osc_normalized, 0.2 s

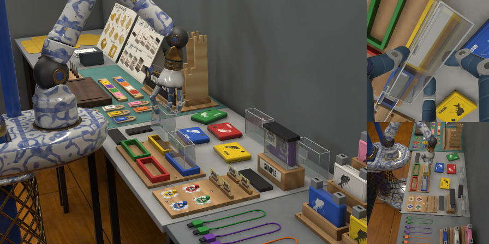R 419 -73 143, -17 6 -98, 99 1 -17, 42, tips 0 -33 147, 22 16 145, -22 16 145. Base. Camera -216 -1772 780, 35 87 -35, 92 -39 -4

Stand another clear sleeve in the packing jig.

[-0.020, -0.030, -0.020, 0.002, 0.006, -0.001, 0.61, 0.000, 0.000, 0.000, 0.000, 0.000, 0.000, 0.000, 0.000, 0.000, 0.000, 0.000, 0.000]
